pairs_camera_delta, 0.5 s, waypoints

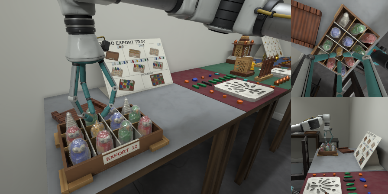R -138 46 412, 1 91 42, 63 32 -71, 28, tips 0 -20 199, 17 10 199, -18 10 199. Base. Camera 320, -1 -91 -41

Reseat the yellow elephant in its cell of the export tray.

position x=+0 y=-22 z=-11 rotation rx=-0.1 ry=+0.1 rz=+0.0 grip=+1 thumb thumb_x=+0 thumb_y=+0 thumb_z=+0 index index_x=+1 index_y=+0 index_z=+0 middle middle_x=+0 middle_y=+0 middle_z=+0 | base forward=+0 left=+0 turn_left=+0.0
